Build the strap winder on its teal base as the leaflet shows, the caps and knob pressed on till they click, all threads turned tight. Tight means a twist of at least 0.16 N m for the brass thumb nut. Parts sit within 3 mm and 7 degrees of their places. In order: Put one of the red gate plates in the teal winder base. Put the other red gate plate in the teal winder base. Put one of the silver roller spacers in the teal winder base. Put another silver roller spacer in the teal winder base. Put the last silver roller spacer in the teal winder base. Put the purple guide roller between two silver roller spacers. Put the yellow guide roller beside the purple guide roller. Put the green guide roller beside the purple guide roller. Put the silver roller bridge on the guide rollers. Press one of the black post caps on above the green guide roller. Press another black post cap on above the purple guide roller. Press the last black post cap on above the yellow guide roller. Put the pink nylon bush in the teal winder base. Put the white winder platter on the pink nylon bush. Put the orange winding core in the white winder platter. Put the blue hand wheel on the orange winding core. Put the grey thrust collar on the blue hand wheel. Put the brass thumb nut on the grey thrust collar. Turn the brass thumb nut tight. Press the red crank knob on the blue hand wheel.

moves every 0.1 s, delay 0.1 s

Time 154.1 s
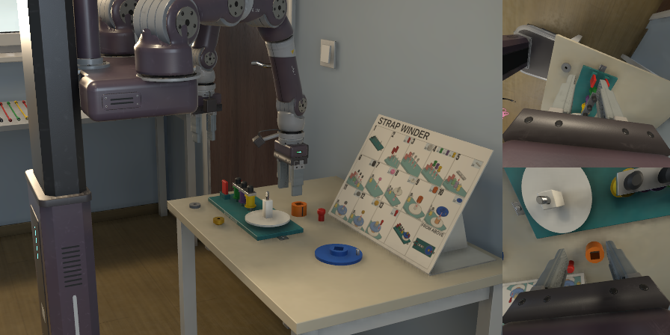C516 R531638675500600500458500591064e510517649 L470613714500600500581500558037e476486718

R514511514
R507505506
hold
R500500499
hold
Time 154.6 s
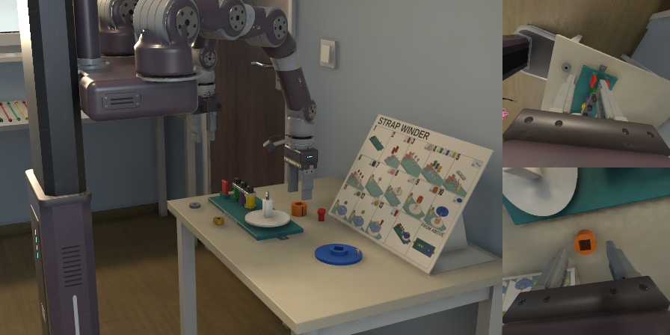C516 R537643680500600500458500591064e511528649 L470613714500600500581500558037e476486719

R499500499
R499505498
R499512497
R499518497
R499521498
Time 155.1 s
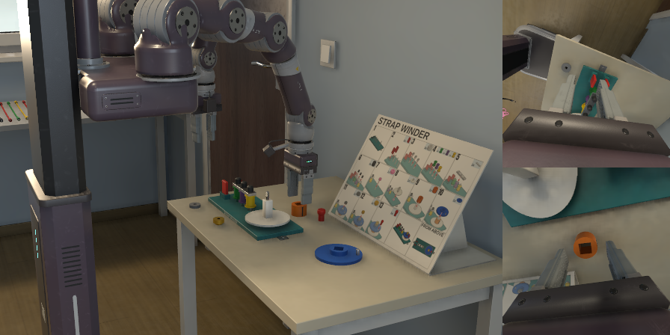C516 R536647680500600500458500591064e510531649 L470613714500600500581500558037e476486719

R499517499
R500510499500500500460
R500504499500500500460
R499500499501500500460
R499499500501500500490
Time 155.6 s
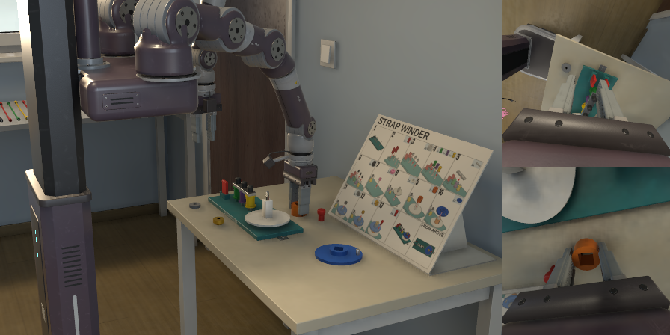C516 R536653680500600500458500591040e509540648 L470613714500600500581500558037e476486719

R500498499500500500490
R500493499500500500490
R500485499
R497473496
R494463493500499500500
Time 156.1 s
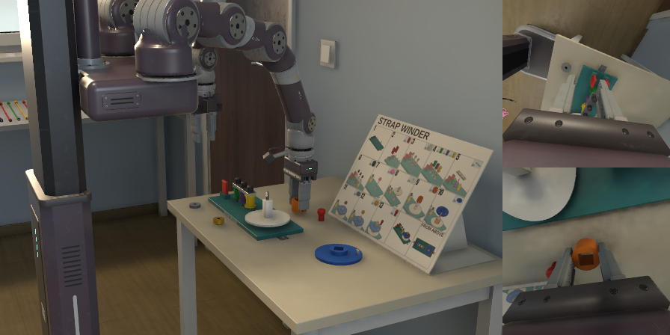C516 R536649680500600500458500591040e510536648 L470613714500600500581500558037e476486719

R486457485
R478455476499498500500
R470462467499498500500
R465472462499498501500
R466483463499498501500
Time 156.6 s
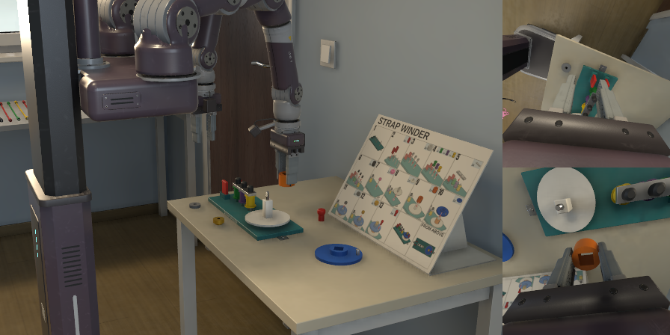C516 R525628669501600501455500590040e509507649 L470613714500600500581500558037e476486719

R470493467
R480503478500499500500
R491510489500499500500
R497508495
hold
